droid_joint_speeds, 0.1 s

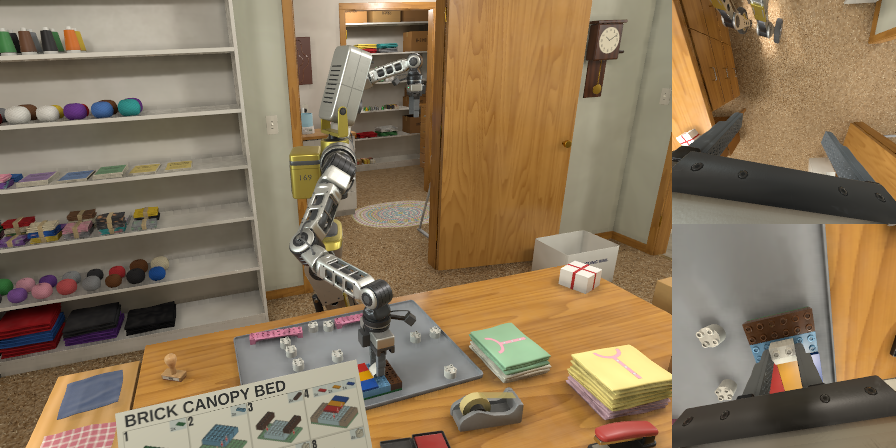R joints -35 47 52 71 -125 86 -67, 126 -677 56, 0 0 -100, 30 -95 0, 31. L joints -14 138 35 80 136 -106 19, 385 337 568, 0 0 -100, 0 100 0, 110. Torso joints 469. Base. Camera 48 -1600 795, -1 94 -35, 100 -1 -4

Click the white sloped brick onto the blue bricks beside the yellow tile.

[0.07, 0.00, -0.11, -0.13, -0.01, -0.10, -0.04, 0.80, -0.01, 0.01, 0.01, 0.00, 0.01, 0.00, 0.01, 0.00, 0.000, 0.000, 0.000, 0.00]
